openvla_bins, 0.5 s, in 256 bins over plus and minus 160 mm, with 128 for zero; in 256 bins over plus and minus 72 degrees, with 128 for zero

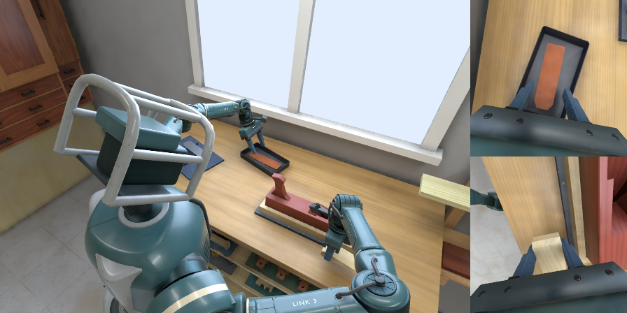R 300 294 878, 1 78 63, 54 -54 65, 47. L 108 -42 1298, 38 84 39, -63 54 -56, 57. Base. Camera 844, -1 -78 -62

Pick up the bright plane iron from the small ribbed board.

163 80 78 140 117 142 86 69 108 102 109 144 121 177 128 128 128
